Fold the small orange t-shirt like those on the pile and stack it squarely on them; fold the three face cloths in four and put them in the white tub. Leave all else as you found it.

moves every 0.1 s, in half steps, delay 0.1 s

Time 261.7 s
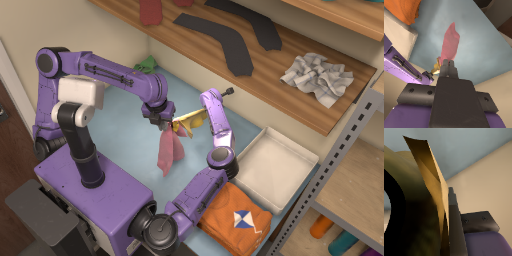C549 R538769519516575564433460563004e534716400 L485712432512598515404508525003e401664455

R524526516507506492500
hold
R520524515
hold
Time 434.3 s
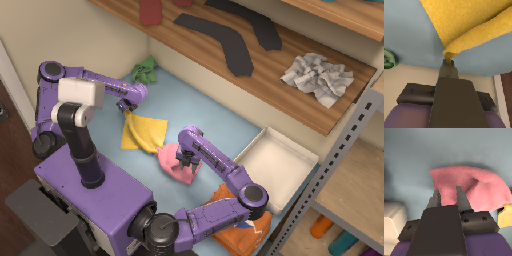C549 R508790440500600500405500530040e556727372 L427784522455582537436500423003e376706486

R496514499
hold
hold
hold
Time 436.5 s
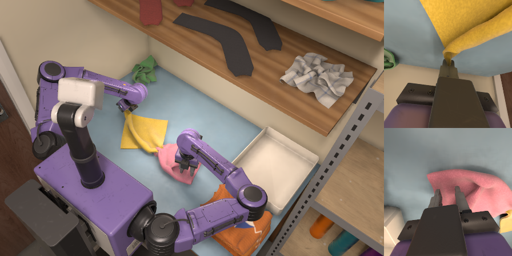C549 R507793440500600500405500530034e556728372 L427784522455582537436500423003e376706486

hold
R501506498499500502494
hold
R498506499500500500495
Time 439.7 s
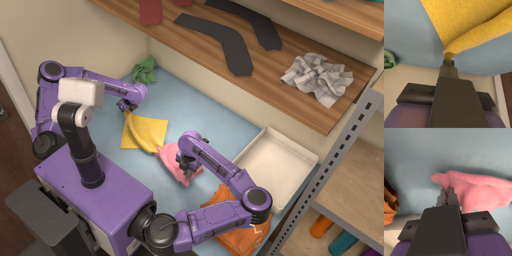C549 R508787433499600500420499560008e559722366 L427784522455582537436500423003e376706486

R493484470500538500500
R492486472500538500500
R493486477500538500500
R494482481500540500500
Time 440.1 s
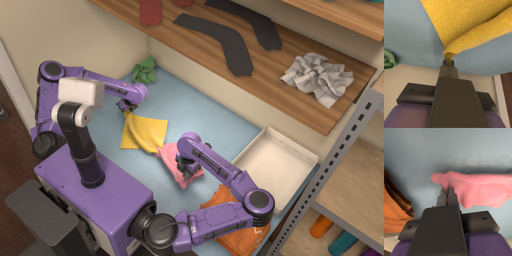C549 R507785429500600500434500575008e559719363 L427784522455582537436500423003e376706486

R494478487498538499500
R492470497497532501500
R491464508498524499500
R487458515500516500500e493478515
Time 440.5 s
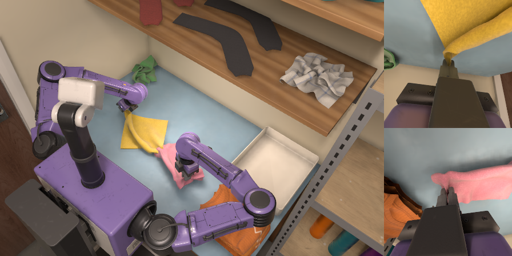C549 R506781427500600500449500586008e559715363 L427784522455582537436500423003e376706486

R485454520500512500500
R487462519500510500500
R490470516
hold
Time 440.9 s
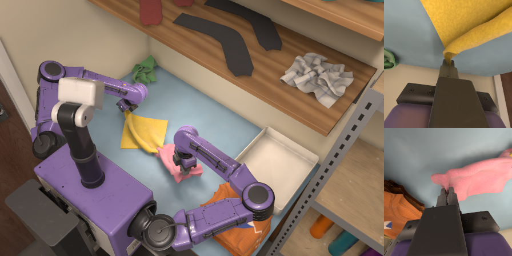C549 R504775430500600500455500589008e557711366 L427785522455582537436500423003e376706486

R496492505
hold
hold
hold
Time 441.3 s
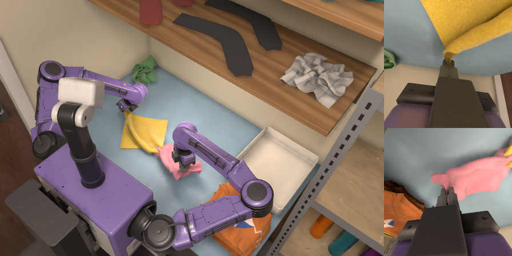C549 R503773431500600500456500590008e557711367 L427784522455582537436500423003e376706486

R497496503500502500500
R494494511500504500500
R487490521498506499500
R481486532496508499500
R473484542494508498500
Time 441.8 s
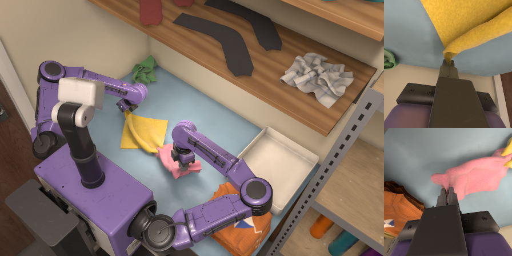C549 R502772433500600499458501591008e555709370 L427784522455582537436500423003e376706486

R468486551494510498500 L500500500
R466490556491508495500
R465496560489506494500e451488578
R465504560485504493500e442494584
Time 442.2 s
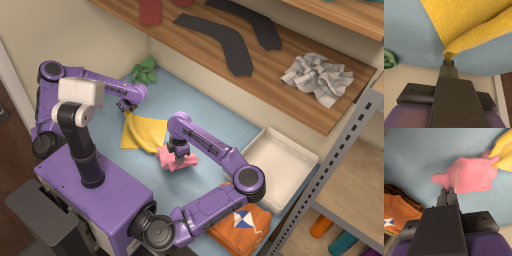C549 R497770440502600495461506592008e549705381 L427784522455582537436500423003e376706486

R467510561484502492500e439502583
R470516558482502492500
R473522556482500492500
R477528551484500492500
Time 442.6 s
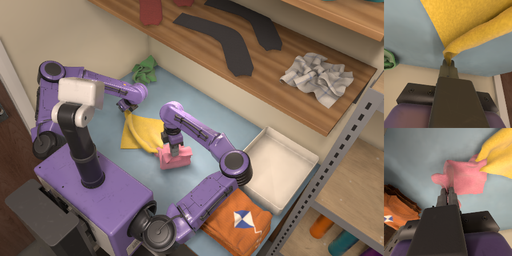C549 R492772450506599485463516592008e539706393 L427785522455582537436500423003e376706486

R481530544485500495500
R487528534489500496500
R492522523
R496514511497500497500
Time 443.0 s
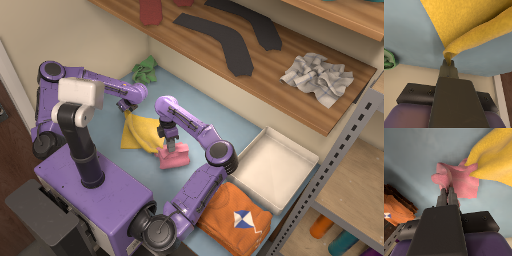C549 R489776457508597477464524590008e531708401 L427785522455582537436500423003e376706486

hold
hold
R500500500
hold
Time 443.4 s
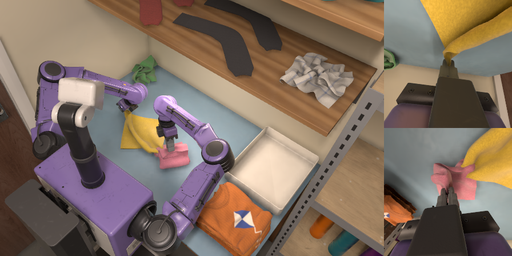C549 R489778458510597477464525590008e530709402 L427785522455582537436500423003e376706486

hold
R500506500496500499500
R501514498494500498500
R501522498492498497500
R501524498492498497500
R501518498
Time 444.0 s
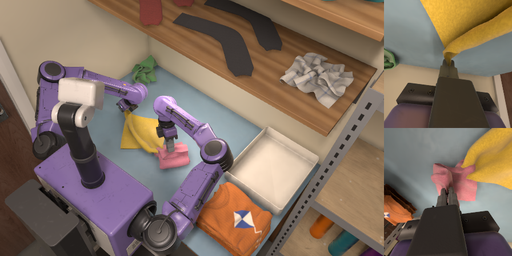C549 R489780458510596474464528589008e528710403 L427785522455582537436500423003e376706486

hold
R500504500
hold
R500500500498500499500
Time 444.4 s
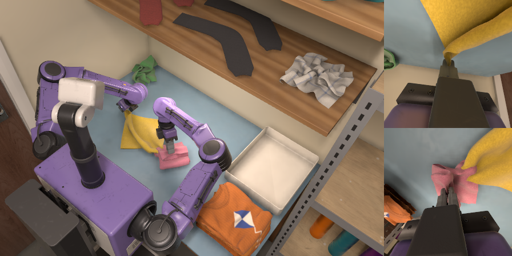C549 R489782457511596473463529588008e528711404 L427784522455582537436500423003e376706486

hold
hold
R500500500500500500510
R500500500500500500530
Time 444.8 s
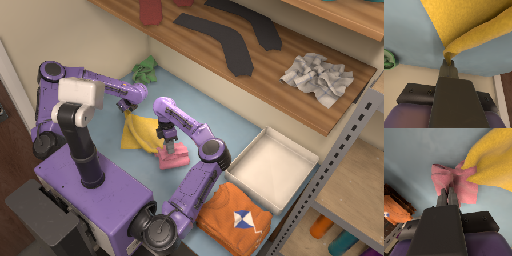C549 R489782457511595472464530588017e528711404 L427785522455582537436500423003e376706486

R499498504502500501500
R497496508504500501519
R492484516513500504500e510502495
R489470526521500507500
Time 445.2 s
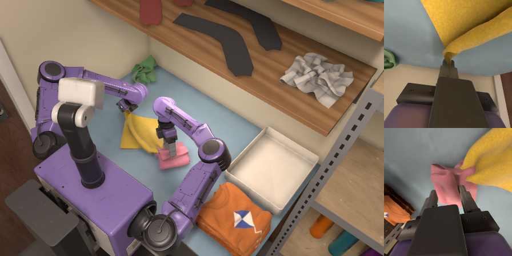C549 R489781459510596474463528589057e528711404 L427785522455582537436500423003e376706486

R486452535530500512500
R488440542535500514491
R495434540534500513500
R501434534528500511500e522484480
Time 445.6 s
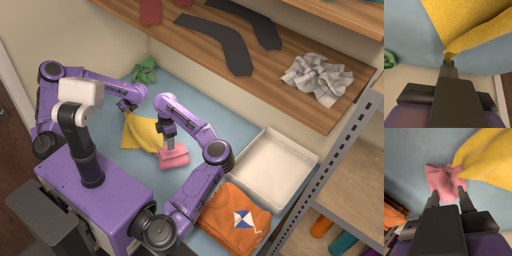C549 R487773464504599491462510592048e532709401 L427785522455582537436500423003e376706486

R504444525518500508500e516488482
R505458516513500506500
R503474509
R503486505504500501497
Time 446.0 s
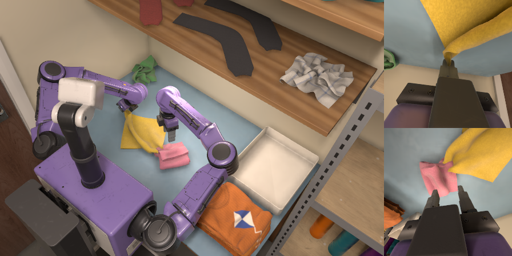C549 R487765468500600499462500592048e534707398 L427785522455582537436500423003e376706486

hold
hold
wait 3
R501500496500504500500
R502500494500508500500
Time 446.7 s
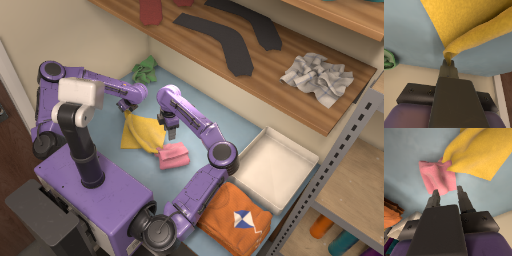C549 R488765468500600500462500592045e534707398 L427784522455582537436500423003e376706486

R501500490498518499500
R502502488498526499503
R503502484498536499500
R504502480500542500500e509484486
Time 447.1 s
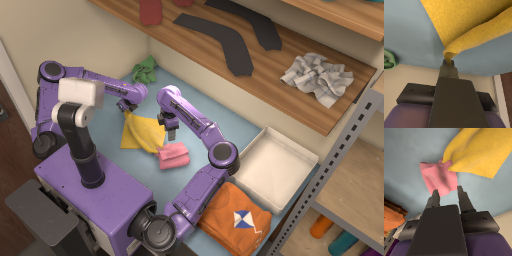C549 R488765467500600499471501596048e534705397 L427785522455582537436500423003e376706486

R505504479499546502500e511486485
R506504477497546501500e511488485
R506506477497546501500
R506508477498546499503
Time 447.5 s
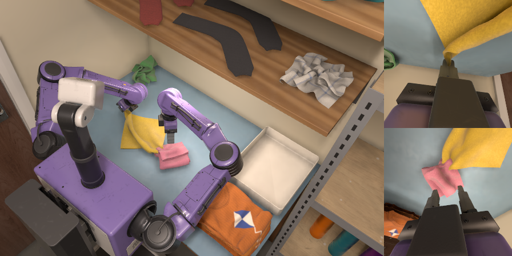C549 R489765463499600499495501600048e536702395 L427784522455582537436500423003e376706486

R506510477498546499500
R508510477498548499500
R508510477497548501500
R508512477497548501500
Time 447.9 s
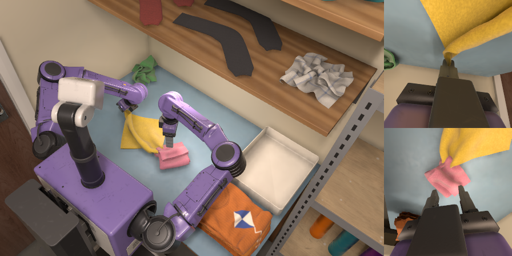C549 R490767460499600498521502598051e537699392 L427785522455582537436500423003e376706486

R506512477497546501500e508486484
R506514477498546499500e506490487
R506514477498546499500
R507514479498548499503
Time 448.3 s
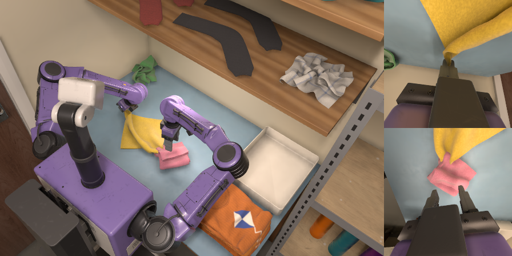C549 R491769456499600498545503589051e538697390 L427785522455582537436500423003e376706486

R508516477498548499500
R508516477499548502500
R508520475497546501500e510492484
R508524475497546501500
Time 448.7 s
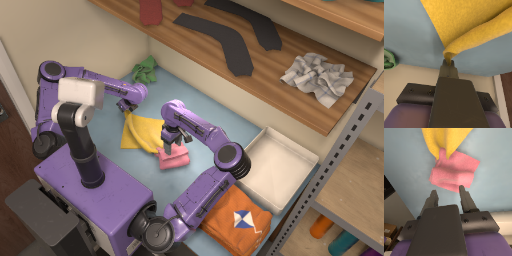C549 R492771453498600497566503575054e539694387 L427785522455582537436500423003e376706486

R509532473497546503500
R511538474499546504500
R510546476499546504500
R509552480499544504500
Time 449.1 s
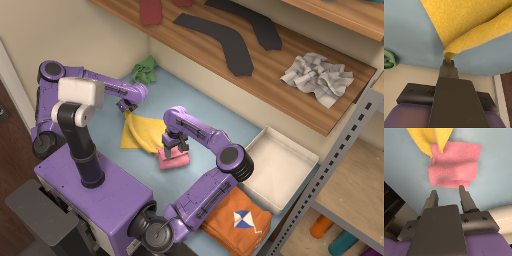C549 R493777449496600497583505556054e541694385 L427785522455582537436500423003e376706486

R504554487497536501500e508518503
R502554494497526501500e505524510
R500546500e502522513
R499534502
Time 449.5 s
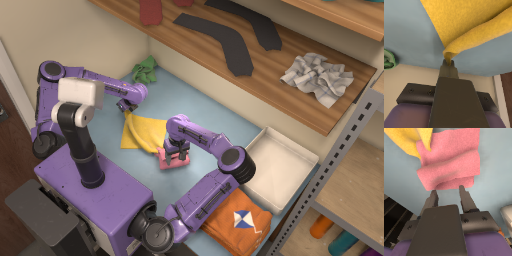C549 R494785447494600497592507539054e542697386 L427785522455582537436500423003e376706486

R499520502
R497510501502500501497
R500504500500500500509
R500502500500500500500
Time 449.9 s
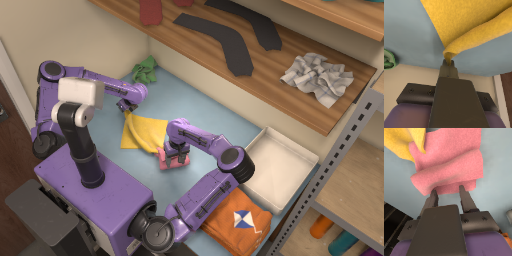C549 R494788447494600497592507538051e541698387 L427784522455582537436500423003e376706486

hold
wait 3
R499500502
R498500506
R496500513
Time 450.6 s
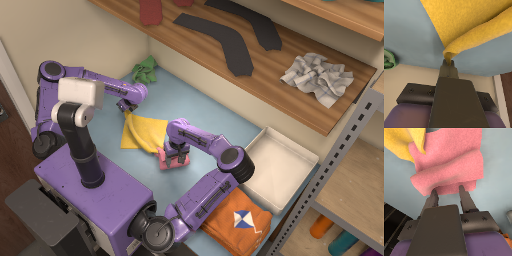C549 R494789448494600497592507537053e541698387 L427784522455582537436500423003e376706486

R491498520
R489498526502500501500
R487498532
R487498534
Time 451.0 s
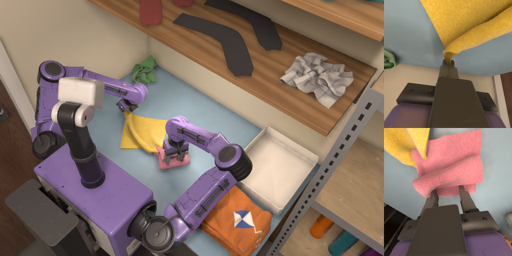C549 R493788451494600497592507538053e539699390 L427784522455582537436500423003e376706486

R486496535
R486492535
R486490535
R487488534
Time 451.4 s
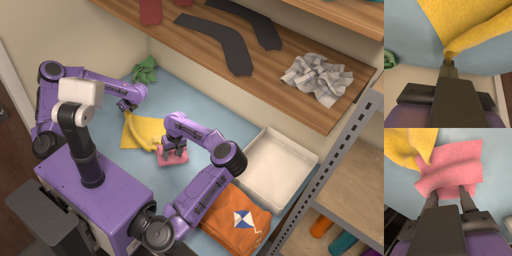C549 R490787457493600497592507538053e536699393 L427784522455582537436500423003e376706486

R487486532
R487482532e484508518
R487480532
R488480530
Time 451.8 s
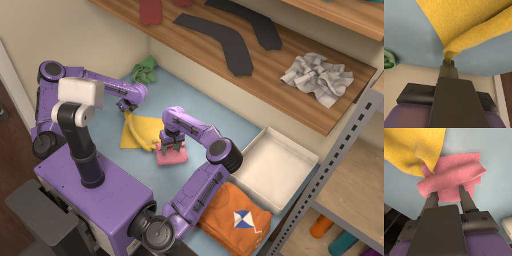C549 R488785462494600497592507538053e533700396 L427785522455582537436500423003e376706486

R488480530
R490480528
R490482524
R492484518
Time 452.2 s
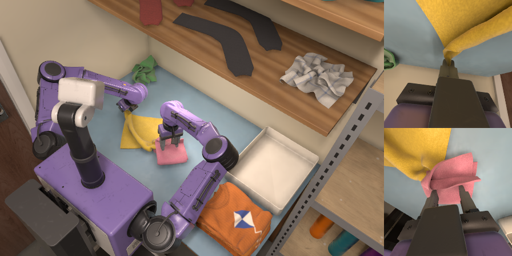C549 R487782466493600497592507538053e530700399 L427784522455582537436500423003e376706486

R496490513
R497494508
hold
hold
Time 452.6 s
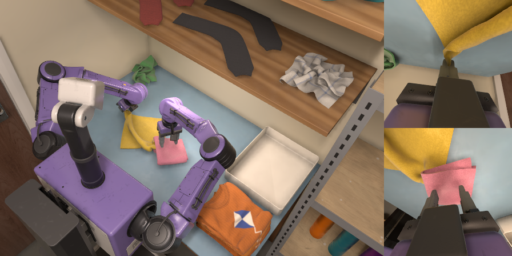C549 R486781468493600498592507538053e529700400 L427784522455582537436500423003e376706486

hold
R502492501501496498500
R503484503501492496497
R508468507503484491500
R511458510504476489497
R516454514506466489500
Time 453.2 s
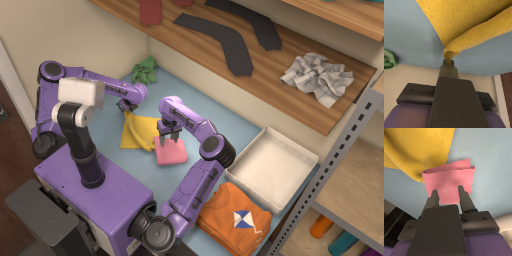C549 R487778469496600498590504542046e528698399 L427785522455582537436500423003e376706486

R520458515504458493496e506500496
R522462516503454497500
R522468516500450500496
R520472515500450500500
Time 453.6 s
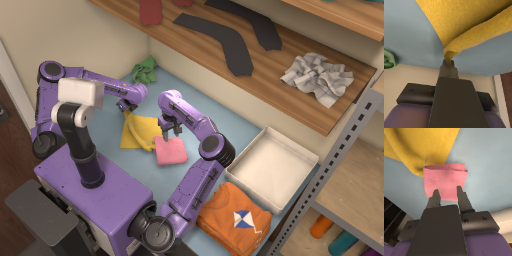C549 R490771471500600500579500561038e529698399 L427785522455582537436500423003e376706486

R520478515500450500500
R518484515500454500500
R517488512500460500497
R512492508500468500500
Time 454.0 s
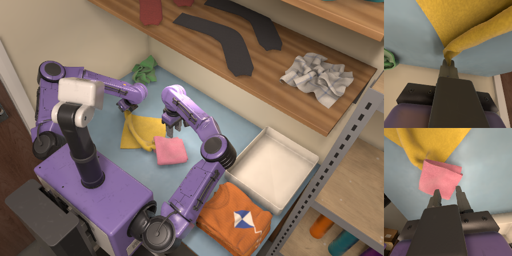C549 R493768473500600500560500580035e529700399 L427784522455582537436500423003e376706486

R509496505500478500500e506512502
R505498504500486500500e506512502
R502500501
hold
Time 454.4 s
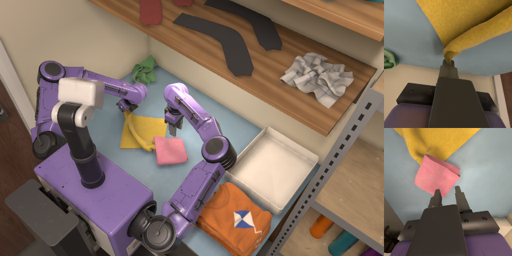C549 R494767474500600500550500587036e530702399 L427784522455582537436500423003e376706486

hold
R500500500
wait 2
R503500499 L503500499
L504500499500502500500 B500500502
R505500497500502500500 L506500500 B500500505
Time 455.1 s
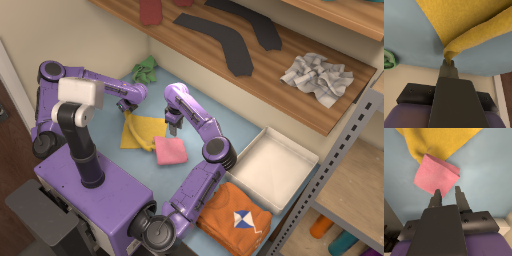C549 R494767474500600500549500587036e530702399 L427785522455582537436500423003e376706486

R506500496 L508500501 B500500508
R506500494 L511500499500502500500 B500500510
R511500493500504500500 L515498499500504500500 B500500512
R516500491 L523498499 B500500514
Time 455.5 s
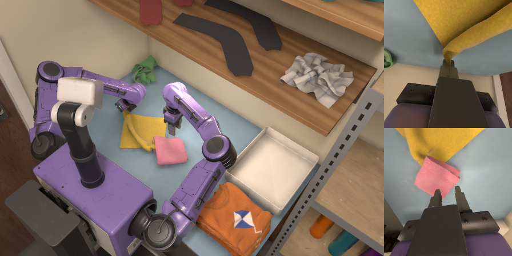C549 R492767475500600500548500588036e530702401 L425785522455582536437500422003e375706485

R521498488500506500500 L530498499500506500500 B500500516
R526498485500506500500 L535500501500508500500 B500500518
R529500482500508500500 L542500501501508498500 B500500519
R532500479500508500500 L546500501501508498500e534504507 B500500520
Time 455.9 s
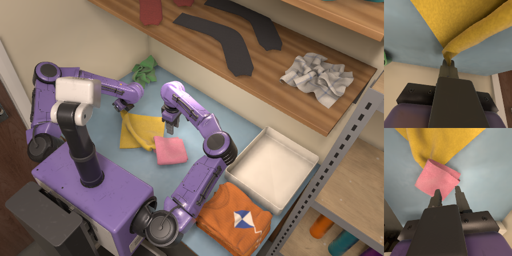C549 R490767477500600500546500589036e531701404 L422784522454582535439500421003e373705483

R535500478500510500500 L552500501501510498500 B500500522
R539500477500510500500 L556500502500512500500 B500500523
R542500476500512500500e530496474 L558500503500512500500 B500500524
R544500475500512500500e533498471 L563500502500512500500 B500500524
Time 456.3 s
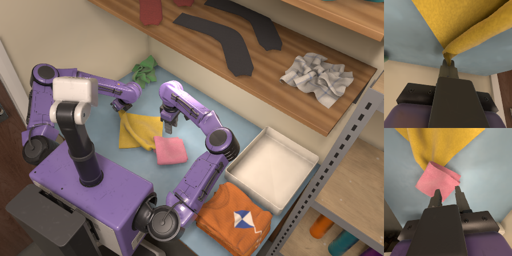C549 R489767478500600500545500589036e533700407 L420785522454582534440500420003e372705481

R545500473498512499500e533498471 L565498501500512500500 B500500524
R547500472498512499500e534494467 L569498502500512500500 B500500524
R550500470498512499500e537496466 L570500500500514500500 B500500524
R550500470500514500500e537496466 L569500502501514498500 B500500523
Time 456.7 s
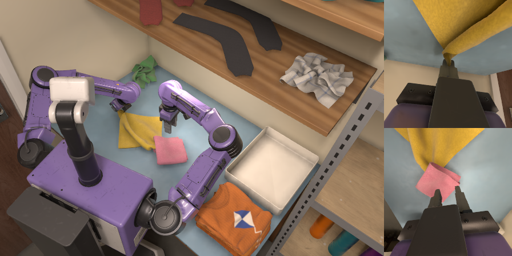C549 R488767478500600500544500590036e536699410 L419784522453582534440499420003e372706478

R549498472500514500500e534496467 L569500502501514498500 B500500522
R547498474500514500500e535496465 L569500502501512498500 B500500521
R545500473500512500500 L567500501500512500500 B500500520
R542500474500512500500 L563500502500512500500 B500500518
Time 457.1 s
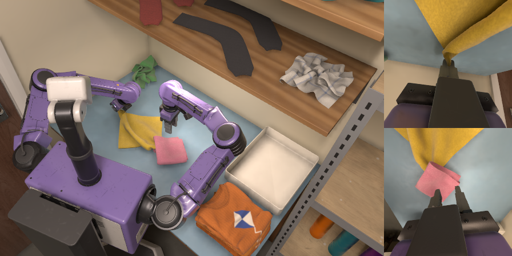C549 R489767478500600500545500589036e539698411 L420784522454582534440500420003e373707475

R542500476500510500500 L561500501500512500500 B500500516
R539500477500510500500 L556500502500510500500 B500500515
R537500479498508499500 L551500500502510501500e533512503 B499500513
R532500481498508499500 L544500500500510500500e533510503 B499500511
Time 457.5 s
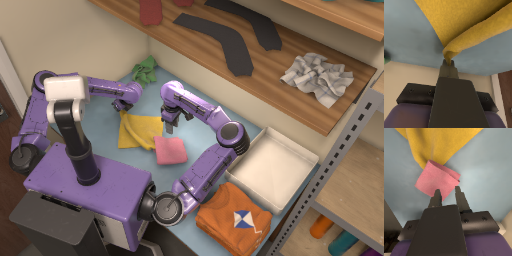C549 R490767477500600500546500589036e542698411 L422785522454582535439499421003e375708473

R527500482498508499500 L540500501e525512502 B500500508
R524498485 L535498501501506498500 B501500506
R521500488500506500500 L531500502501506498500
R518500491 L525500500
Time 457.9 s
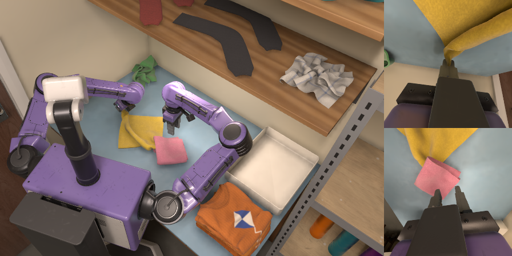C549 R492767476500600500548500588036e544698411 L425785522455582536437500422003e377709473

R513500492500504500500 L520500498500504500500
R511500493 L513498498
R506500496 L508500501
hold
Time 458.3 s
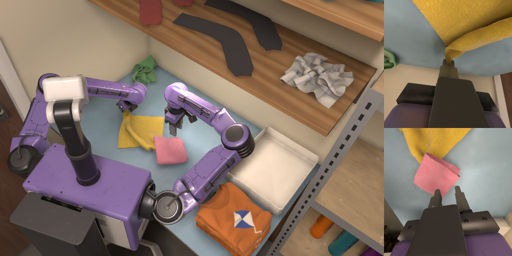C549 R494767474500600500549500587036e545698409 L428784522456582537436500423003e379709473

hold
hold
R492500499500500500497 L500500500499500497500
R481500500501498503493 L500500500497498495500
R461500497503496505500 L497500501492496491500
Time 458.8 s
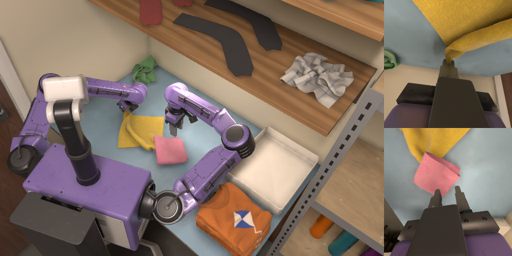C549 R494767474500600500550500587028e545697409 L428785522456582536436500423003e379709473

R442500497504494508494 L497500503490496486500
R421502497505492510500 L497500503487494483500
R408502497507490511493e476504528 L497500503484492480500
R402504497506490513500e473506531 L494500504482492477500
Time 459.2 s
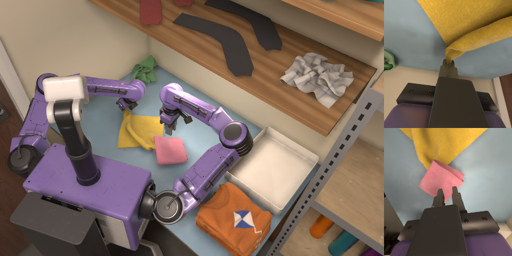C549 R485767474496600502547500588015e542697412 L428785522461587531438500421003e376710473

R399506498506490513495e470508534 L496500505483492475500
R399506498506490513500e465506535 L496500505482492477500
R399510500507490511500e462508538 L497500503484490478500
R398514502505490510500 L496500505487490481500
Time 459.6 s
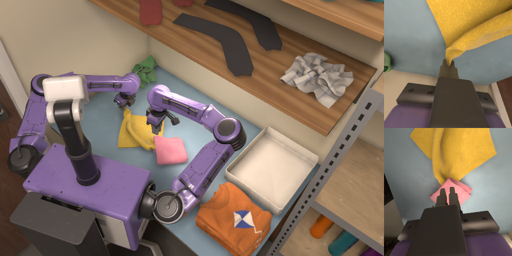C549 R469768474489599505542500591011e537698418 L427785523472594521442500419003e371712473

R396520503504490508497 L496500505489490484500
R395530505504490508500 L496500505490492486500
R394536507504490508500e438522547 L496500505492492487500
R399544506502490507500e438532547 L496498505492492487500
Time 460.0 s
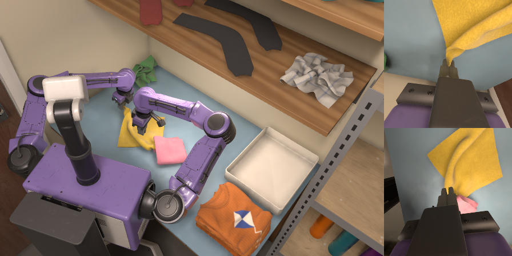C549 R453772474485599506537500593005e527699425 L426785524479597513446500416003e368713473

R408550505502490507495 L497498503492492487500
R421556503502492507500 L499500502492492487500
R434562503503494505500 L499500502493494489500
R451568501503496503500
